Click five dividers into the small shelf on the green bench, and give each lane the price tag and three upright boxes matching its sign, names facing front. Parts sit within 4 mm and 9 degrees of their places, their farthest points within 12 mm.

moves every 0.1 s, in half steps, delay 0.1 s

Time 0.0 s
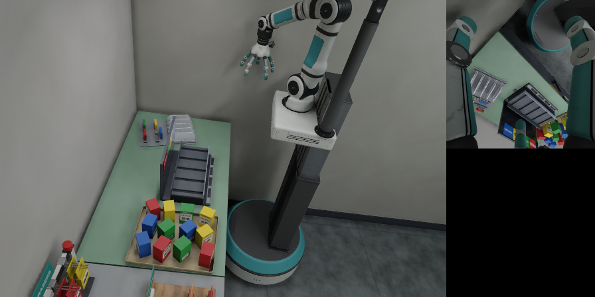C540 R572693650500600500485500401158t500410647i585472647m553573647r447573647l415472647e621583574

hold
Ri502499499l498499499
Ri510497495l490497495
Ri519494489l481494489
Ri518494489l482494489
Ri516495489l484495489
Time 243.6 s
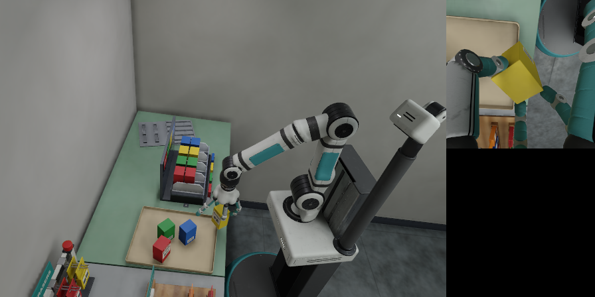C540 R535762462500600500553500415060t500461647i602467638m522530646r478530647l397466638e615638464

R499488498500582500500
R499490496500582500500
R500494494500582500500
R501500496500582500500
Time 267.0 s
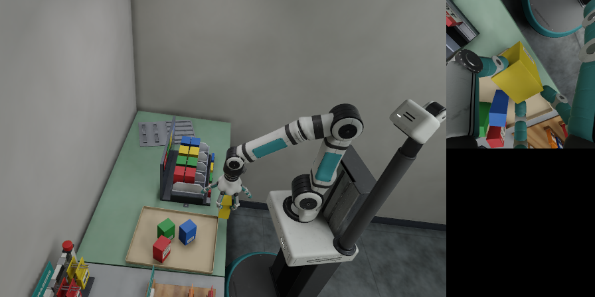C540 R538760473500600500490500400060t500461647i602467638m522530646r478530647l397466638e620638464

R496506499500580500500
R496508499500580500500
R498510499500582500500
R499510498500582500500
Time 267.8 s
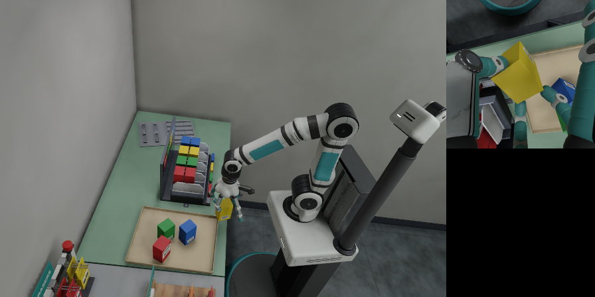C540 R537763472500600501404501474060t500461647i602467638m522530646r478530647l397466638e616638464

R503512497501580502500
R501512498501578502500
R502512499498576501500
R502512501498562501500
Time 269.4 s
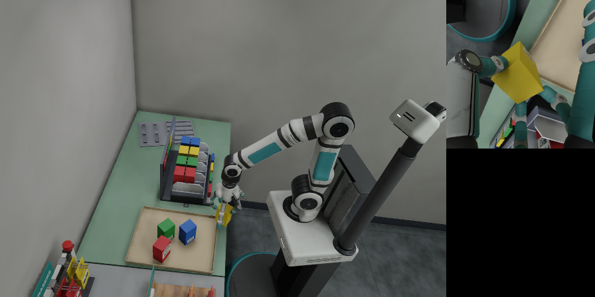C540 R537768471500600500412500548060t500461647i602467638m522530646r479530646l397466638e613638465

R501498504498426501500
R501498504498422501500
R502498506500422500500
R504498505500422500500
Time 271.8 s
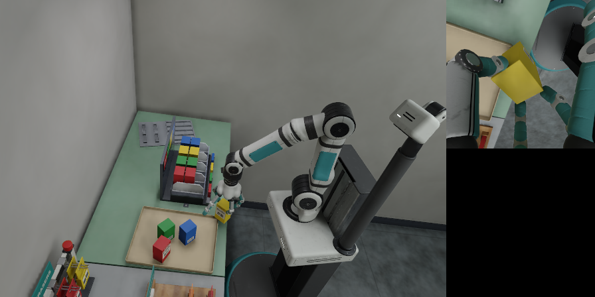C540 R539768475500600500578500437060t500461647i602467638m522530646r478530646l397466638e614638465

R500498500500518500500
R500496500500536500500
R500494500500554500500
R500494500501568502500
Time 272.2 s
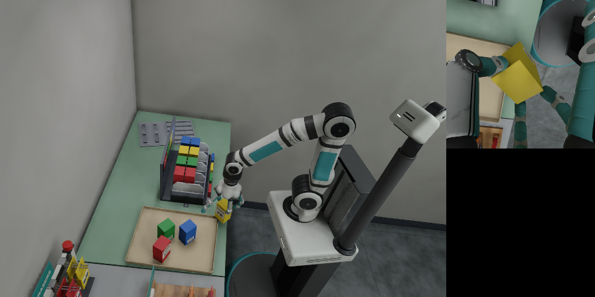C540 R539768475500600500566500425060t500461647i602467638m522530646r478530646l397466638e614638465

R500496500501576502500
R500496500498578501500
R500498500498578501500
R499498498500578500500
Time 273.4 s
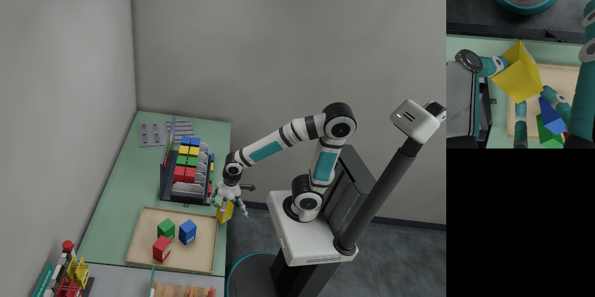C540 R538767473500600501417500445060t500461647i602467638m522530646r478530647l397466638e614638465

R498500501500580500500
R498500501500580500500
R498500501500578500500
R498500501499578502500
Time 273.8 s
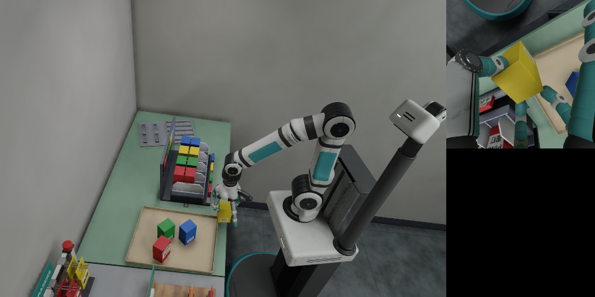C540 R538768473501600501400501500060t500461647i602467638m522530646r478530647l397466638e613638465

R500502500499576502500
R500502500500572500500
R500502500500556500500
R500500500500540500500
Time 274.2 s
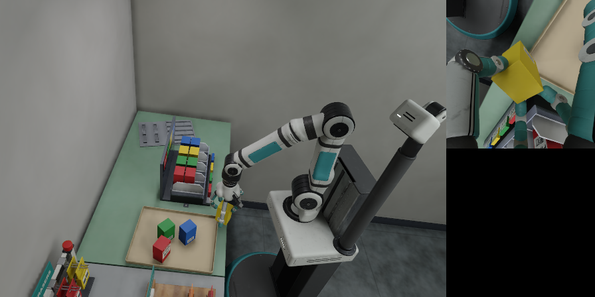C540 R537768473500600501414500551060t500461647i602467638m522530646r478530647l397466638e613638465

R501500502500522500500
hold
Rm500497500r500497499
hold
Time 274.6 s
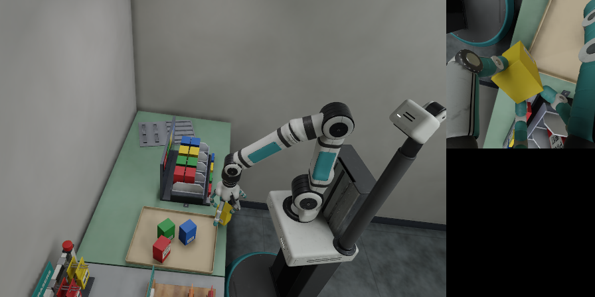C540 R537768473500600501422500563060t500461647i602467638m522530646r478530647l397466638e613638465

R502498501500498500500
R502498501500484500500
R501496502500466500500
R501496502500446500500
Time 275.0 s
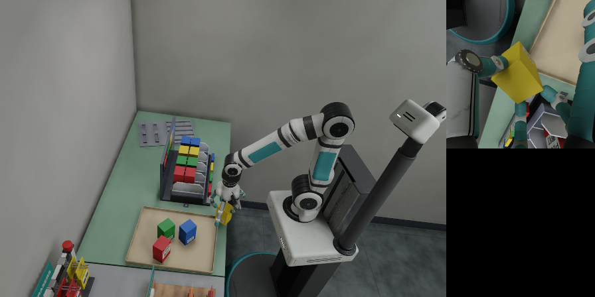C540 R538768473500600501417500556060t500461647i602467638m522530647r478530647l397466638e613638465

R501496504499432498500
R502496506499424498500
R500496506500422500500
R502498506500422500500
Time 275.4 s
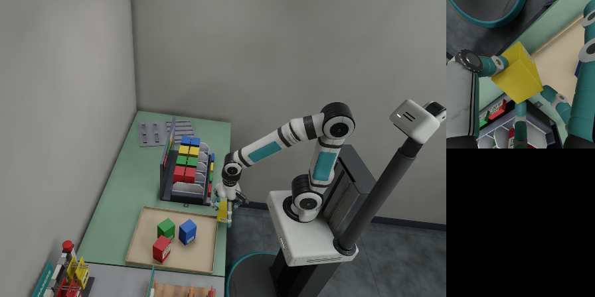C540 R538768473501600501400500509060t500461647i602467638m522530647r478530647l397466638e613638465

R501500504500422500500
R501498504500422500500
R502498506500422500500
R504498505499422498500m498497499
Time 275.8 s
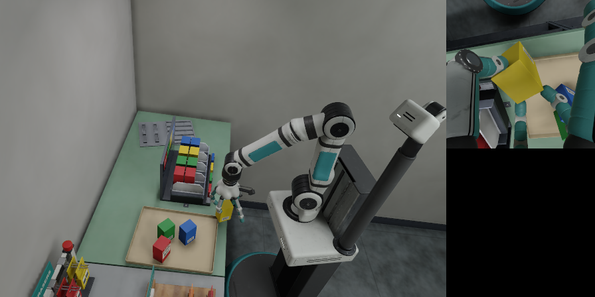C540 R538767474500600501411500454060t500461647i602467638m522530647r478530647l397466638e613638465

R503500503499422498500
R503500503500422500500
R503500503500420500500
R503498503500420500500
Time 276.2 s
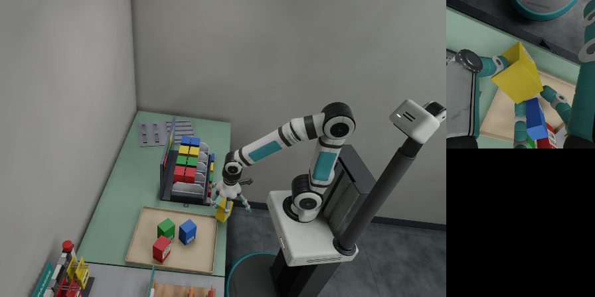C540 R538768475500600501458501409060t500461647i602467638m522530646r478530647l397466638e614638465

R503498503500422500500
R504500505500422500500
R504500505500422500500
R502500506500422500500
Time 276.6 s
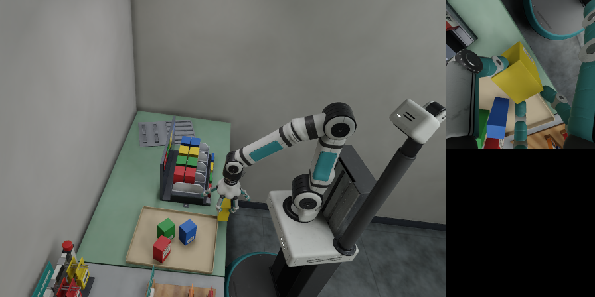C540 R539768475500600501507501400060t500461647i602467638m522530646r478530647l397466638e614638465

R502500506500422500500
R502502506500424500500
R501502504500428500500
R501500504500442500500
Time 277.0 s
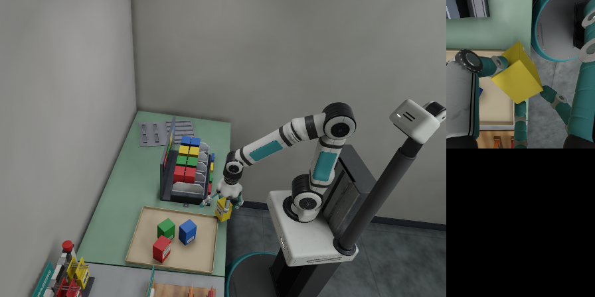C540 R539768476500600501559501420060t500461647i602467638m522530646r478530647l397466638e614638465

R501500504500460500500
R501500502500480500500
hold
R501500502500498500500
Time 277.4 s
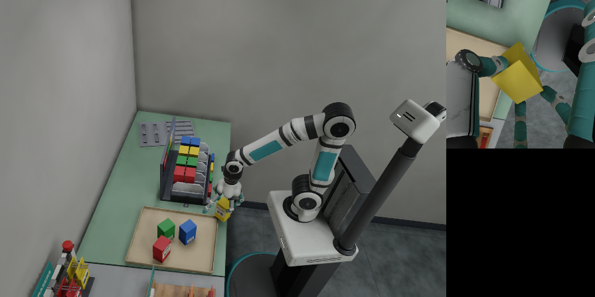C540 R539768476500600501578501437060t500461647i602467638m522530646r478530647l397466638e614638465

hold
hold
R500496500498518501500
R500492500498536501500
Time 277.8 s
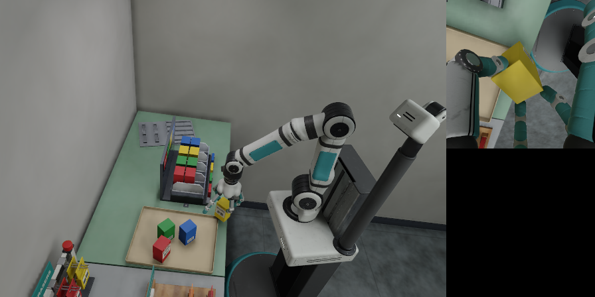C540 R539768477500600501577501437060t500461647i602467638m522530646r478530647l397466638e614638465

R501490502500554500500
R501492502500568500500
R500492500500576500500
R500494500500578500500
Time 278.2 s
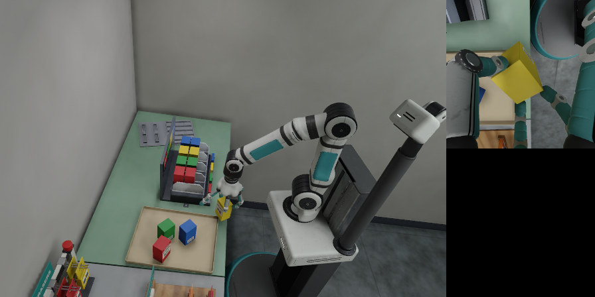C540 R539766476500600500537500407060t500461647i602467638m522530646r478530647l397466638e615638464

R500494500500578500500
R500494500498578501500
R500494500498578501500
R500496500500578500500
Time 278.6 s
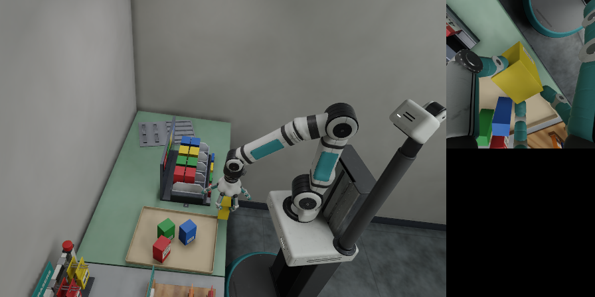C540 R539765476499600500488500401060t500461647i602467638m522530646r478530647l397466638e616638464

R500498500500578500500
R498498499500578500500
R498500499500578500500
R499502498500578500500
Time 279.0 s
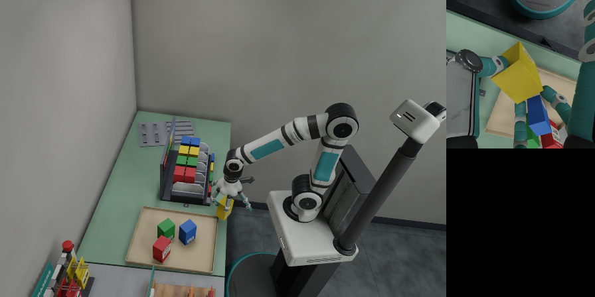C540 R538765476500600500436500423060t500461647i602467638m522530646r478530647l397466638e616638464

R500504500498578501500
R498502501498578501500
R498502501500580500500
R498504499500580500500
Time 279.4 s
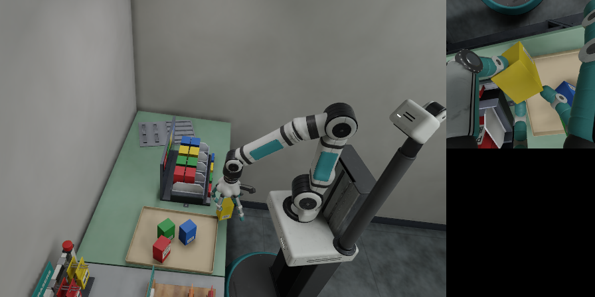C540 R538766475499600500404500471060t500461647i602467638m522530646r478530647l397466638e615638464

R499504498500578500500
R500504500500578500500
R501504502500576500500r502498500
R501504502500572500500
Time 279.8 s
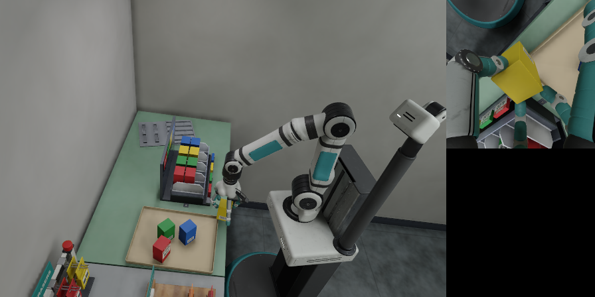C540 R538767475500600501404500528060t500461647i602467638m522530646r478530647l397466638e614638465

R501504502500558500500
R501504502500540500500
R501502502500520500500
hold
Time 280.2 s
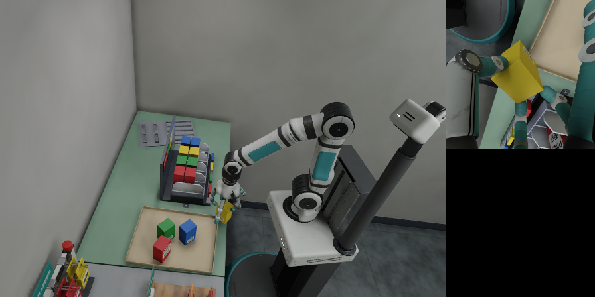C540 R538768475500600501422500562060t500461647i602467638m522530646r478530647l397466638e613638465

hold
R501498502498484501500
R501494502498464501500
R502492501500444500500
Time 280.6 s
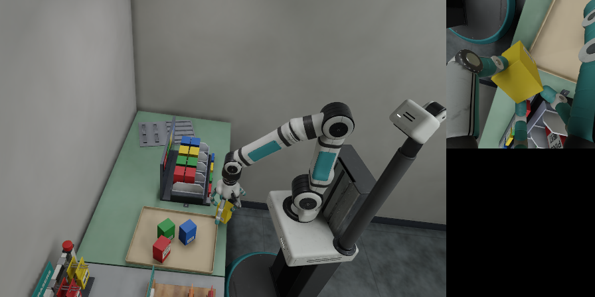C540 R538768475500600500417500556060t500461647i602467638m522530646r478530647l397466638e613638465

R503492503500430500500
R502494506500424500500
R500496506500422500500
R502498506500420500500
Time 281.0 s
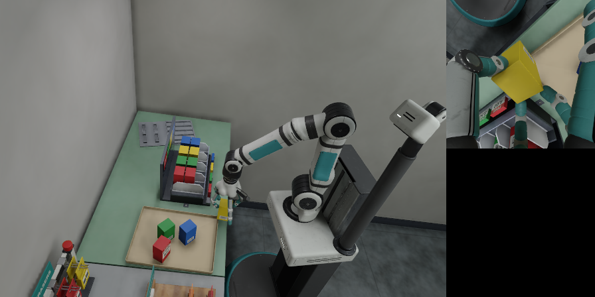C540 R538767476500600500400500508060t500461647i602467638m522530646r478530647l397466638e614638465

R502498506500420500500
R502498506500422500500m499497499r500497499
R502498506499422498500
R502498506499420498500
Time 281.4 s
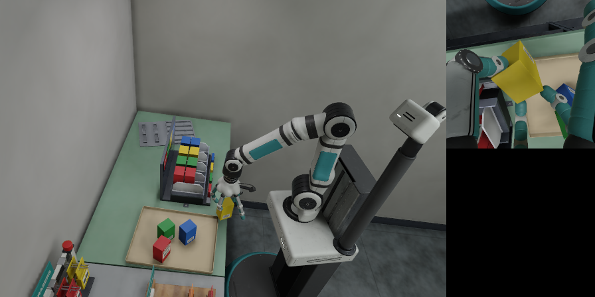C540 R538766477500600500412500452060t500461647i602467638m522530646r478530647l397466638e615638465

R502498506500420500500
R502498506500420500500
R504498505500420500500
R504498505500420500500
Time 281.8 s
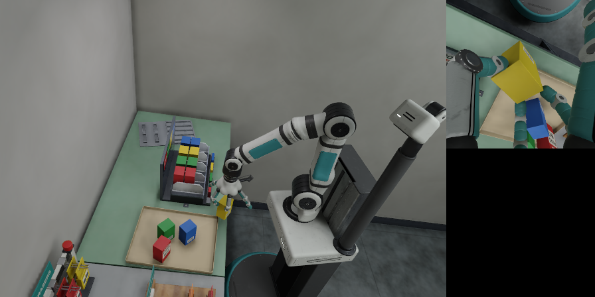C540 R539766478501600500454500411060t500461647i602467638m522530646r478530647l397466638e614638465

R504500505500420500500
R504502505500422500500
R504502505500422500500
R501502504500420500500
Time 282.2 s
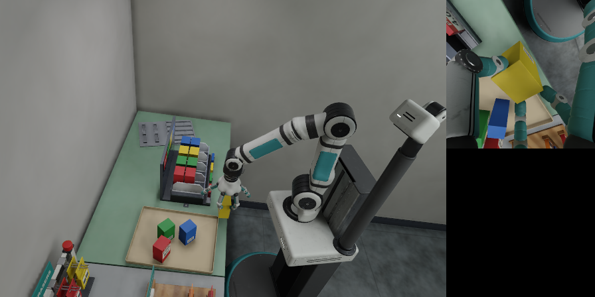C540 R539767478500600500510500401060t500461647i602467638m522530646r478530647l397466638e615638465

R501504504500420500500
R501504504500422500500
R503506503500428500500
R502506501500442500500
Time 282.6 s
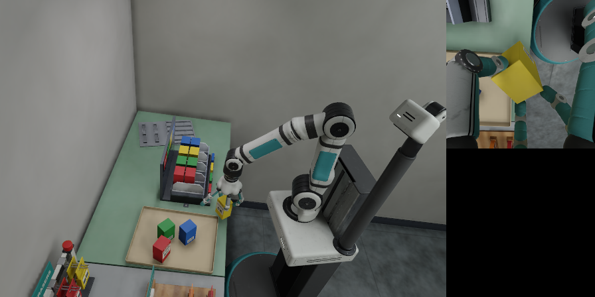C540 R539768479500600501568500426060t500461647i602467638m522530646r478530647l397466638e614638465

R502504501500458500500
R501500502500478500500
hold
hold
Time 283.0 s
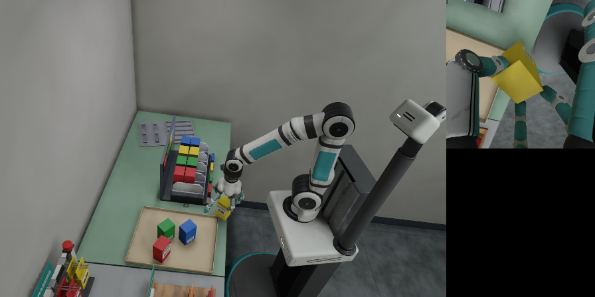C540 R539768479500600501581500441060t500461647i602467638m522530646r478530647l397466638e614638465

R501500502500500500500
hold
R500496500
R497486490498498501500
R495478481
R493494475
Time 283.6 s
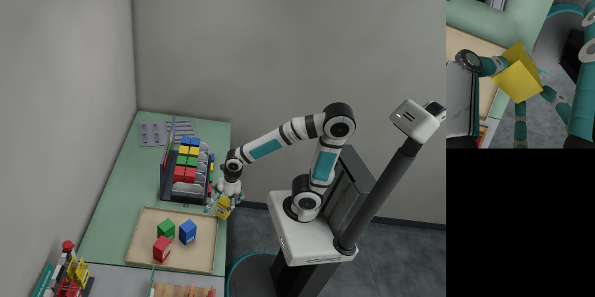C540 R539767478500600500581500442060t500461647i602467638m522530646r478530647l397466638e614638465

R494514477
R494518487
hold
R501500502498500501500
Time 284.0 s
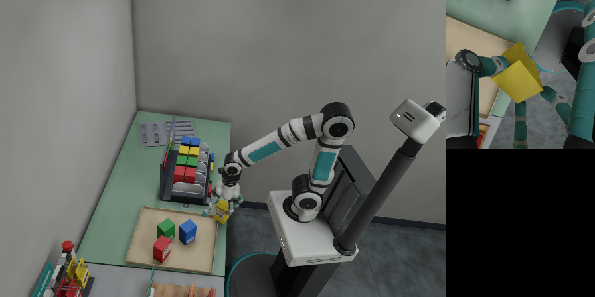C540 R538768474500600500581500442060t500461647i602467638m522530646r478530647l397466638e613638465

hold
hold
R501496502500516500500
R501494502500536500500
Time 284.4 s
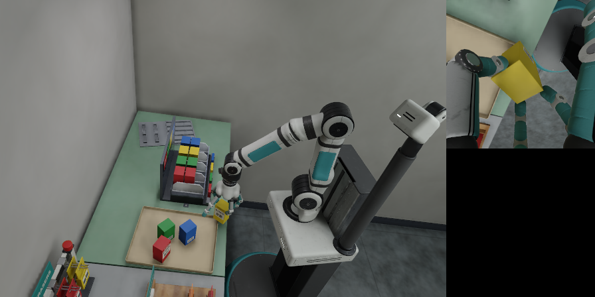C540 R538768474500600499581500441060t500461647i602467638m522530646r478530647l397466638e613638465

R501492502500554500500
R501492502500568500500
R499494502500576500500
R498494501499578498500r502497499
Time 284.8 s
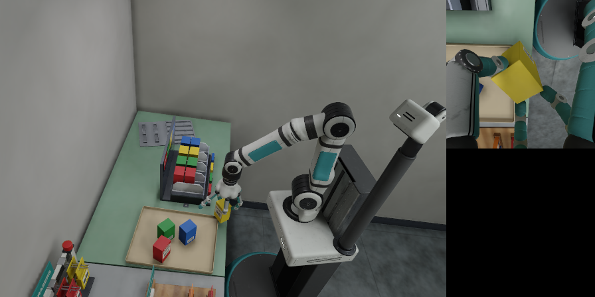C540 R538767474500600500549500413060t500461647i602467638m522530646r478530647l397466638e614638465

R498496501499578498500
R496496501500578500500
R498498501500578500500
R499498498500578500500
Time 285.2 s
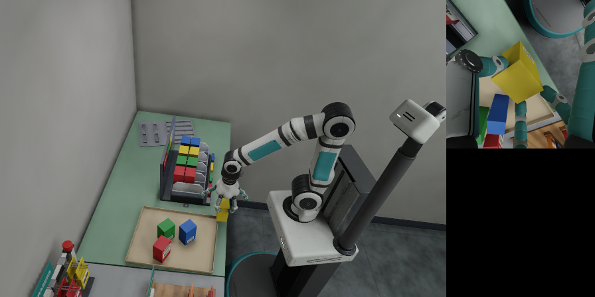C540 R537766474500600499493499400060t500461647i602467638m522530646r478530647l397466638e614638465

R501500498500578500500
R501500498500578500500
R502502499500578500500
R502502499500578500500
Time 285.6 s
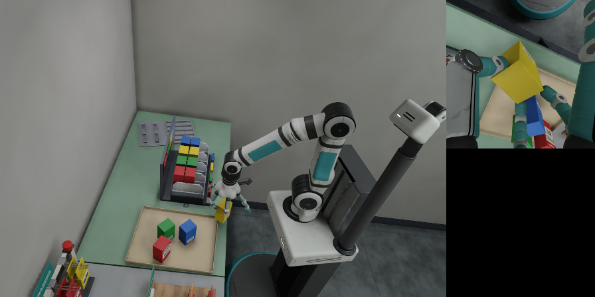C540 R537767473500600500440500420060t500461647i602467638m522530646r478530647l397466638e614638465

R503500497500578500500
R501500498500578500500
R501500498500578500500
R501502498500580500500
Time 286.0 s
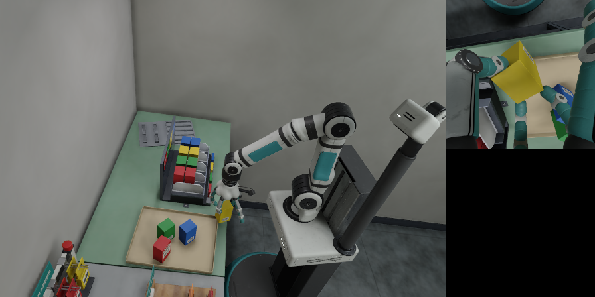C540 R537767472500600500406500465060t500461647i602467638m522530646r478530647l397466638e614638465

R500502500500580500500
R498502501500578500500
R496502501498576501500
R499502502498572501500
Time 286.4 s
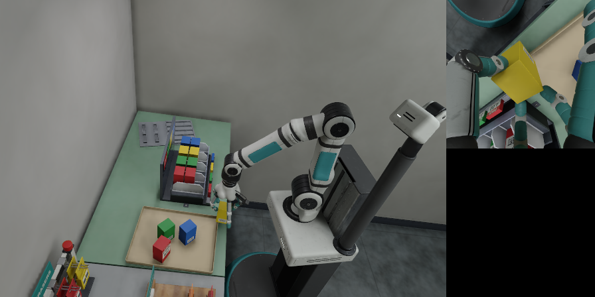C540 R537768472500600500403500522060t500461647i602467638m522530646r478530647l397466638e613638465

R499502502500558500500
R499502502500540500500
R499502502500520500500
R501500502
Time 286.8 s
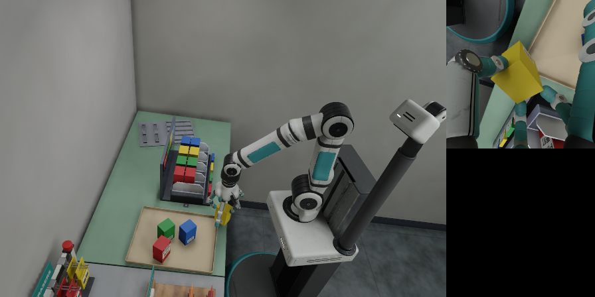C540 R536768472500600500418500557060t500461647i602467638m522530646r478530647l397466638e612638465

hold
R502498501500500500500
hold
R501496502
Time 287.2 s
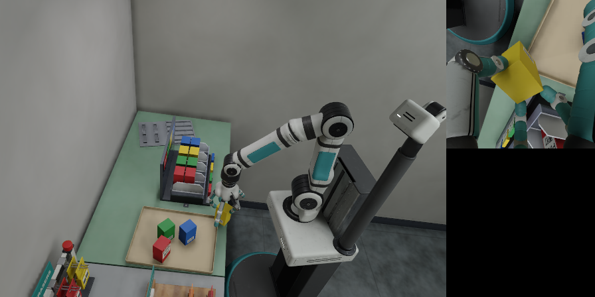C540 R537768472500600500418500558060t500461647i602467638m522530646r478530647l397466638e612638465

R501486502500492500500
R502476501500482500500
R502474501500464500500
R502480501500446500500
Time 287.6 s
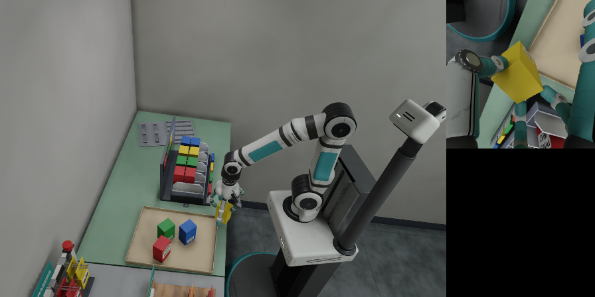C540 R537765472500600500413500550060t500461647i602467638m522530646r478530647l397466638e614638465

R502484501500430500500
R502486501500422500500
R503486503500420500500
R504488505500420500500
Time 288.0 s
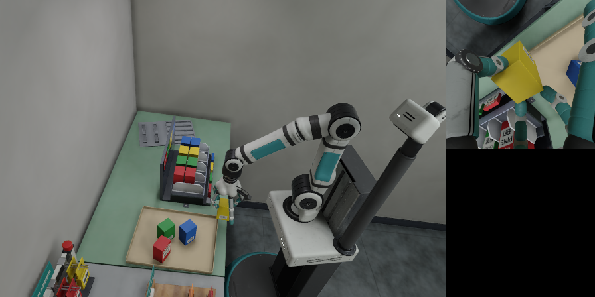C540 R537762472500600500400500500060t500461647i602467638m522530646r478530647l397466638e618638464

R504490505500418500500
R504494505499418498500
R502500508499418498500
R500506508500418500500
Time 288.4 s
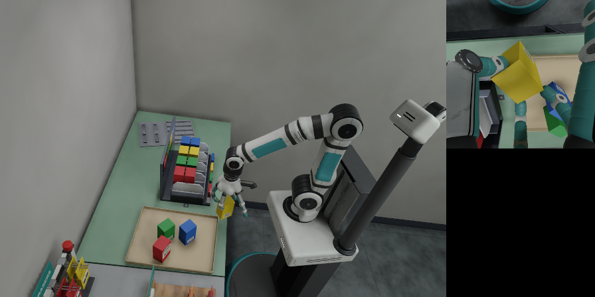C540 R538760473500600500417500444060t500461647i602467638m522530646r478530647l397466638e620638464

R500508506500418500500r500496499
R501508504500418500500
R501510502500418500500
R501510502500420500500
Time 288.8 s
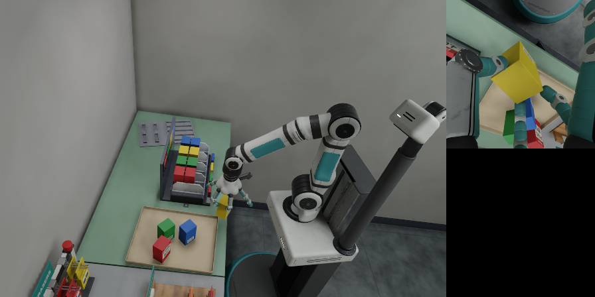C540 R538762474500600500464500407060t500461647i602467638m522530646r478530647l397466638e618638464

R499510502501420502500
R501510502501418502500
R501512502500418500500
R501512502500418500500
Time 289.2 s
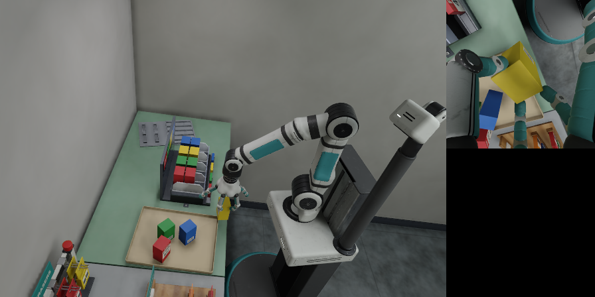C540 R538765474500600500523500403060t500461647i602467638m522530646r478530647l397466638e616638464

R501512502500420500500
R502512501500424500500m500497499r502497499
R501510502500440500500
R501508502500458500500
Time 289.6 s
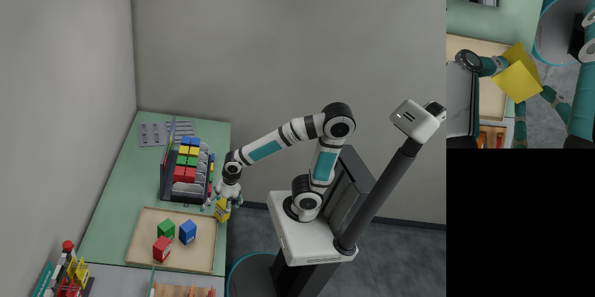C540 R538767474500600500571500430060t500461647i602467638m522530646r478530647l397466638e614638465

R500504500500478500500
R502500499500492500500
hold
hold
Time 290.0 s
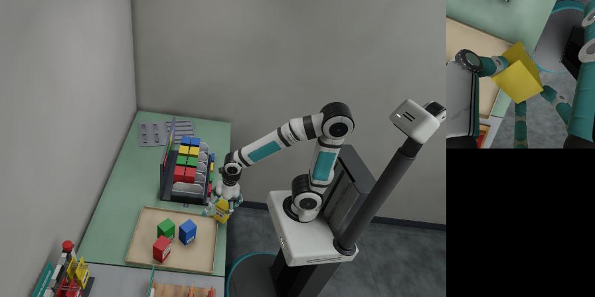C540 R538768474500600500581500441060t500461647i602467638m522530646r478530647l397466638e613638465

R501488502500508500500
R499476502500520500500
R499474502500540500500
R499478502500558500500
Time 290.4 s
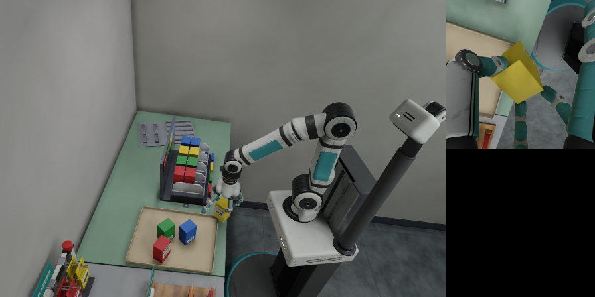C540 R538765474500600500575500433060t500461647i602467638m522530646r478530647l397466638e615638465

R499482502500570500500
R497484503500576500500
R496484501500580500500
R494486502500582500500
